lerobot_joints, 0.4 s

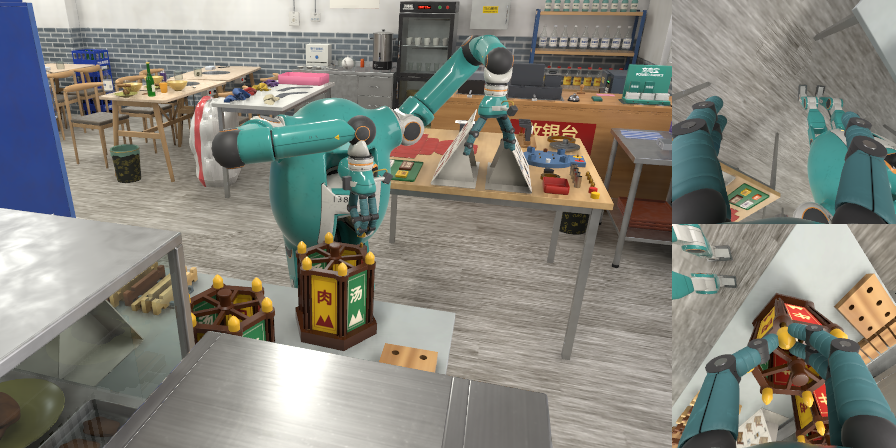R joints 98 56 -65 107 96 -96 70, 447 -124 242, 8 -1 -100, 100 6 8, 9, tips 0 -14 144, 12 12 146, -12 13 146. L joints 6 136 21 109 -43 86 -60, 340 328 370, 0 0 -100, 0 -100 0, 126, tips 0 75 145, 12 -74 147, -12 -74 147. Torso joints 474. Base. Camera 1507 -656 756, -84 37 -39, 40 92 0
{"right_j1.pos": 97.5, "right_j2.pos": 56.1, "right_j3.pos": -65.1, "right_j4.pos": 107.2, "right_j5.pos": 95.7, "right_j6.pos": -95.8, "right_j7.pos": 69.6, "right_grip.pos": 7, "right_thumb_x.pos": 0.0, "right_thumb_y.pos": -13.5, "right_thumb_z.pos": 144.3, "right_index_x.pos": 11.5, "right_index_y.pos": 12.3, "right_index_z.pos": 146.2, "right_middle_x.pos": -11.5, "right_middle_y.pos": 12.6, "right_middle_z.pos": 146.2, "left_j1.pos": 5.6, "left_j2.pos": 136.3, "left_j3.pos": 20.9, "left_j4.pos": 108.8, "left_j5.pos": -42.8, "left_j6.pos": 85.7, "left_j7.pos": -60.4, "left_grip.pos": 100, "left_thumb_x.pos": 0.0, "left_thumb_y.pos": 75.1, "left_thumb_z.pos": 145.4, "left_index_x.pos": 11.5, "left_index_y.pos": -74.1, "left_index_z.pos": 146.5, "left_middle_x.pos": -11.5, "left_middle_y.pos": -74.1, "left_middle_z.pos": 146.5, "t1.pos": 473.6, "forward.pos": 0.0, "left.pos": 0.0, "turn_left.pos": 0.0}

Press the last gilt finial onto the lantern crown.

{"right_j1.pos": 97.2, "right_j2.pos": 56.1, "right_j3.pos": -65.2, "right_j4.pos": 107.4, "right_j5.pos": 95.4, "right_j6.pos": -95.5, "right_j7.pos": 70.0, "right_grip.pos": 0, "right_thumb_x.pos": 0.0, "right_thumb_y.pos": 16.5, "right_thumb_z.pos": 127.3, "right_index_x.pos": 11.5, "right_index_y.pos": -13.7, "right_index_z.pos": 133.2, "right_middle_x.pos": -11.5, "right_middle_y.pos": -12.9, "right_middle_z.pos": 132.7, "left_j1.pos": 5.6, "left_j2.pos": 136.3, "left_j3.pos": 20.9, "left_j4.pos": 108.8, "left_j5.pos": -42.8, "left_j6.pos": 85.7, "left_j7.pos": -60.4, "left_grip.pos": 100, "left_thumb_x.pos": 0.0, "left_thumb_y.pos": 75.1, "left_thumb_z.pos": 145.4, "left_index_x.pos": 11.5, "left_index_y.pos": -74.1, "left_index_z.pos": 146.5, "left_middle_x.pos": -11.5, "left_middle_y.pos": -74.1, "left_middle_z.pos": 146.5, "t1.pos": 473.7, "forward.pos": 0.1, "left.pos": -0.1, "turn_left.pos": 0.0}
